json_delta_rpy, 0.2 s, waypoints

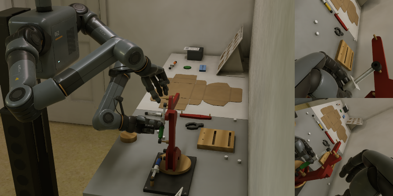R 571 -194 382, 42 0 -91, 7 100 4, 38, tips 17 20 124, 26 74 125, 6 74 125, -13 40 66. L 545 -76 204, 100 -1 0, -1 -82 57, 12, tips 17 -33 123, 25 -61 124, 6 -61 124, -13 -42 57. Base. Camera 839 -1365 907, -24 88 -41, 97 25 -1

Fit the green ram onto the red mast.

{"right": {"position": {"x": 0.0, "y": 0.3, "z": 0.1}, "grip": 0.40, "thumb": {"thumb_x": 0.1, "thumb_y": 0.0, "thumb_z": 0.0}, "ring": {"ring_x": -0.1, "ring_y": -0.1, "ring_z": 0.0}}, "left": {"position": {"x": 2.0, "y": -0.2, "z": 0.9}, "rotation": {"roll": 0.3, "pitch": -0.4, "yaw": 0.0}, "grip": 0.00, "thumb": {"thumb_x": 3.2, "thumb_y": -24.3, "thumb_z": -9.1}, "index": {"index_x": -1.0, "index_y": 12.1, "index_z": -4.4}, "middle": {"middle_x": 0.0, "middle_y": 11.0, "middle_z": -5.2}, "ring": {"ring_x": 0.2, "ring_y": 0.8, "ring_z": 0.4}}}
